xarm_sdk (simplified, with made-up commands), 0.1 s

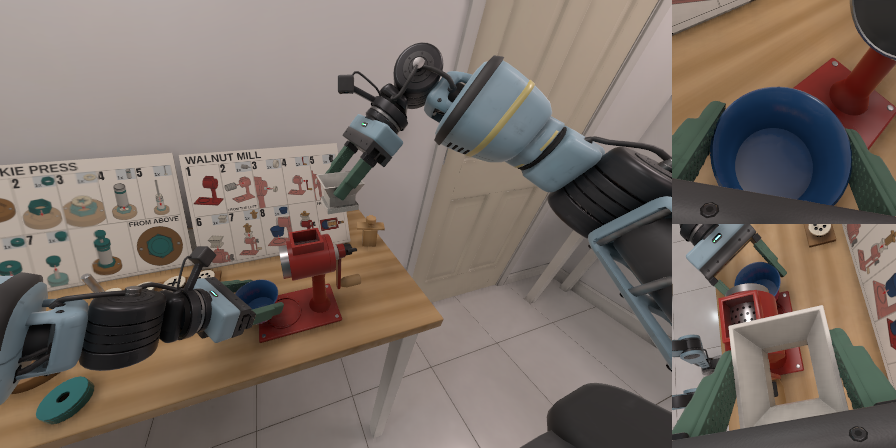R 564 -159 269, 3 64 -77, 100 -5 0, 65. L 531 12 64, 46 -68 -57, -83 -55 -1, 84. Base. Camera 203 -30 434, 78 -28 -55, -34 -94 0
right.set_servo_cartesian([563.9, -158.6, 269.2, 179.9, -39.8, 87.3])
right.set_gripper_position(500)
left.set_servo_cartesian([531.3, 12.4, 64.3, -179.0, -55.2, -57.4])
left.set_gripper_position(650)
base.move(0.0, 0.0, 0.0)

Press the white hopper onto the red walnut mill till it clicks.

right.set_servo_cartesian([564.6, -159.4, 268.5, 180.2, -39.9, 87.2])
right.set_gripper_position(423)
left.set_servo_cartesian([531.5, 12.2, 63.8, -179.2, -55.2, -57.3])
left.set_gripper_position(620)
base.move(-0.2, -0.1, 0.0)
